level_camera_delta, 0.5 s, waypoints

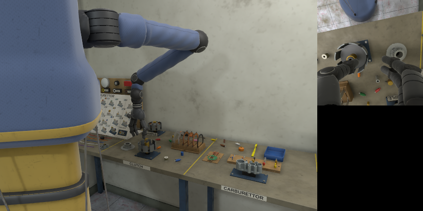R -147 507 1407, 1 100 1, -70 0 71, 61, tips 0 -43 177, 15 41 178, -15 41 178. Base. Camera 632, -1 22 97, 100 4 0

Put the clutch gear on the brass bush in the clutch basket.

R458496540499432499501t500500500i500500500m500500500 B500500500
